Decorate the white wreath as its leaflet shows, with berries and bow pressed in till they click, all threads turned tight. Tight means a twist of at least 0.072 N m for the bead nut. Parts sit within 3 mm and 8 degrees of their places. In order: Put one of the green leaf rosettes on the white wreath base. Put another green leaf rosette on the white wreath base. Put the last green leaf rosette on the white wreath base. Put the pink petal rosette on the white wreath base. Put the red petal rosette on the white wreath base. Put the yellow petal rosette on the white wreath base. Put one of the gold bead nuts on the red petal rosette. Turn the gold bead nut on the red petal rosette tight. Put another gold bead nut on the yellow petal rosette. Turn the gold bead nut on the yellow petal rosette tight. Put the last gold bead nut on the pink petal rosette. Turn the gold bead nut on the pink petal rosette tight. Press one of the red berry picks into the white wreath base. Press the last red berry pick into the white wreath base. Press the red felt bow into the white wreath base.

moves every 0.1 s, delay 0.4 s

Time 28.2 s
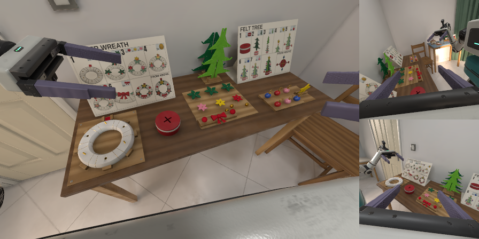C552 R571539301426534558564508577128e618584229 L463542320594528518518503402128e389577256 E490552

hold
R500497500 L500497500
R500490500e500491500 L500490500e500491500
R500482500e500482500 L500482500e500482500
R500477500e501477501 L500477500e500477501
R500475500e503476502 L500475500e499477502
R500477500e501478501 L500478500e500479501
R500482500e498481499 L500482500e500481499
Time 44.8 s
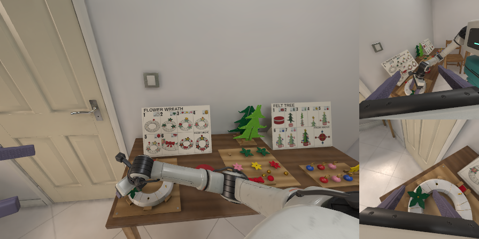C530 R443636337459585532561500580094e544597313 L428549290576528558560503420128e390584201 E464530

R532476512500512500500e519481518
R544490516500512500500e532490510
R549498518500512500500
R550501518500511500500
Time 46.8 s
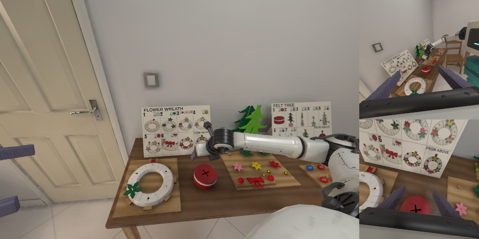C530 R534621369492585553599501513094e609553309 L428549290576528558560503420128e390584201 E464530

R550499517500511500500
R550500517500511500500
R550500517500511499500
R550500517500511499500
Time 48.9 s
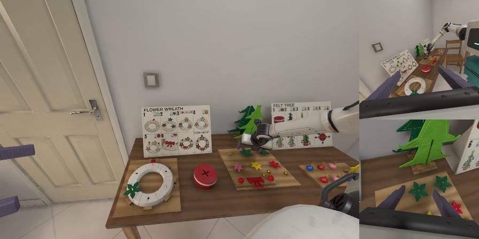C530 R602633393520584550593500464094e612527306 L428549290576528558560503420128e390584201 E464530

hold
R500502500
R500500500
hold
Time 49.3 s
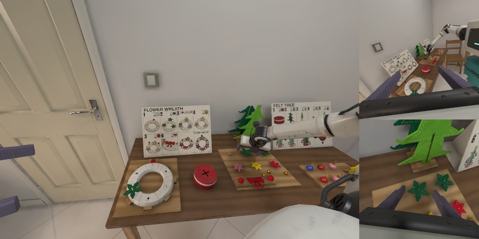C530 R602637392521585549592500462094e612532307 L428549290576528558560503420128e390584201 E464530

hold
hold
R500500500500500500484
hold
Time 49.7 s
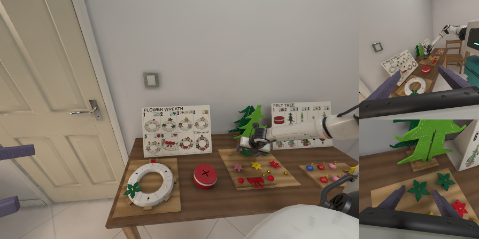C530 R602639392521585549592500462094e612533307 L428549290576528558560503420128e390584201 E464530

hold
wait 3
R500495500
R500487500500499500500
R499476500500496500500
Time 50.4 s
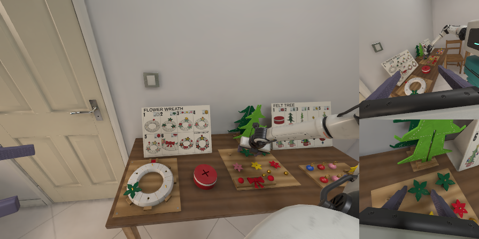C530 R602639392521585549592500462081e612533307 L428549290576528558560503420128e390584201 E464530

R497464499500493500500
R487463497500490500500e493461493
R470473494500488500500e494473495
R457486492500488500500e497488498
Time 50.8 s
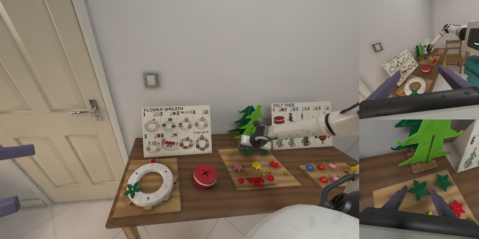C530 R602633392519584550593500464081e612527306 L428549290576528558560503420128e390584201 E464530

R452495491500489500500
R450500490499490500500
R449501491499490501500
R450501491500489501500
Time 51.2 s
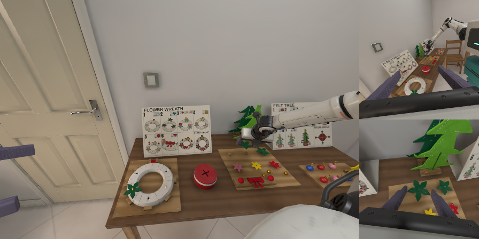C530 R593621391512584553598499478081e610516304 L428549290576528558560503420128e390584201 E464530

R450501490500489500500
R450500490500490500500
R449501490500490501500
R449501490500489501500
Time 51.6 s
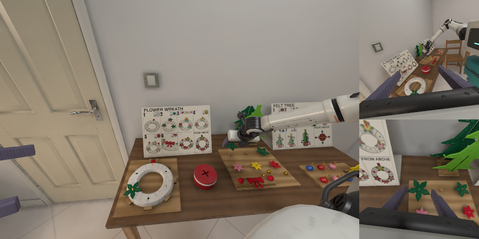C530 R571621386503585553600500494081e610519305 L428549290576528558560503420128e390584201 E464530

R451501491500490500500
R451500492500490500500
R450500491500490501500
R449500490501489501500
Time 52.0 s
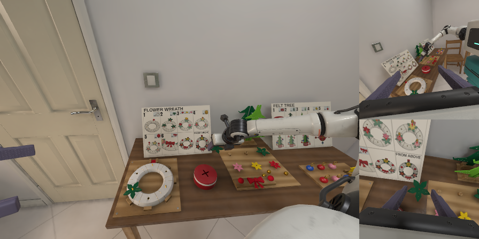C530 R546621381494585553599500513081e611541309 L428549290576528558560503420128e390584201 E464530

R449500490501489500500
R449500491500490500500
R449501491500490501500
R450501490500490501500
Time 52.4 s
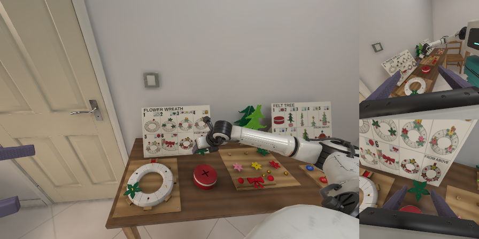C530 R524621377485585551596500528081e602568312 L428549290576528558560503420128e390584201 E464530

R450500490500490500500
R450500491500489500500
R449500490500489501500
R450500490501490501500
